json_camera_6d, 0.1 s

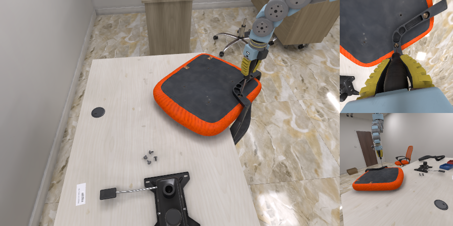R 341 -180 917, 2 63 78, 88 -38 29, 17. Base. Camera 854, -2 -63 -78
{"arm": {"position": [0.341, -0.180, 0.917], "rotation": [-0.478, -0.678, 0.558, 0.878, -0.384, 0.286], "gripper": 0.017}, "base": [0.000, 0.000, 0.000]}

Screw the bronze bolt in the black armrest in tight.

{"arm": {"position": [0.343, -0.179, 0.918], "rotation": [-0.560, -0.642, 0.524, 0.828, -0.443, 0.344], "gripper": 0.005}, "base": [0.000, 0.000, 0.000]}
